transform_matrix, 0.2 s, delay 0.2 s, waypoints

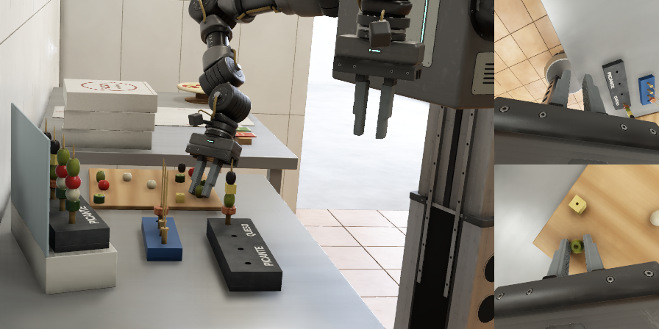R 340 -328 26, 43 25 -87, 50 -87 0, 22. L 421 300 299, 0 0 -100, 57 -82 0, 20. Camera 1108 1099 490, -51 -83 -24, -86 51 7
right matrix: 0.750 0.500 0.432 0.340 0.433 -0.866 0.251 -0.328 0.500 -0.002 -0.866 0.026; gripper: 0.022
left matrix: 0.821 0.570 0.001 0.421 0.570 -0.821 -0.003 0.300 -0.001 0.003 -1.000 0.299; gripper: 0.020

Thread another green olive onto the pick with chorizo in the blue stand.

right matrix: 0.748 0.501 0.436 0.340 0.433 -0.866 0.251 -0.328 0.503 0.001 -0.864 0.027; gripper: 0.019
left matrix: 0.821 0.570 0.001 0.421 0.570 -0.821 -0.003 0.300 -0.001 0.004 -1.000 0.299
